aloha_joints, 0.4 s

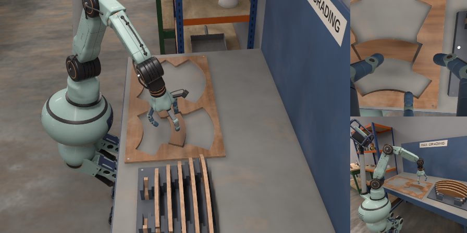R joints 53 14 100 24 58 56, 330 -351 128, 21 7 -98, -50 -85 -16, 91, tips 0 -54 146, 46 27 146, -47 27 146. Torso joints 180. Base. Camera 353 -1494 1115, 0 76 -65, 100 -4 -5
[0.932, 0.238, 1.738, 0.426, 1.016, 0.973, 0.64, 0.000, -0.054, 0.146, 0.046, 0.027, 0.146, -0.047, 0.027, 0.146, 0.180, 0.000, 0.000, 0.000]

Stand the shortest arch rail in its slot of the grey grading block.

[0.682, 0.189, 1.803, 0.165, 0.998, 1.336, 0.64, 0.000, -0.054, 0.146, 0.047, 0.027, 0.146, -0.046, 0.027, 0.146, 0.180, 0.000, 0.000, 0.000]
